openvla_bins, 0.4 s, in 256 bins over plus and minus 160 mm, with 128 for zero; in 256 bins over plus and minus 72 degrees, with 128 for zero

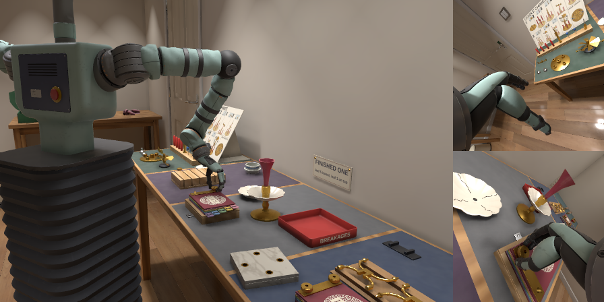R -41 129 1301, 0 97 22, 74 15 -65, 29, tips 13 18 104, 18 60 105, 3 60 105. L -681 -214 1724, 0 97 23, -49 20 -85, 81, tips 13 10 103, 18 -89 104, 3 -90 105. Base. Camera 1289, 0 -97 -23

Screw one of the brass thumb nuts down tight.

128 127 128 128 127 127 75 128 133 128 128 124 128 128 125 129 128 128 128 128 128 128 255 128 128 128 128 128 128 128 128 128 128 128 128
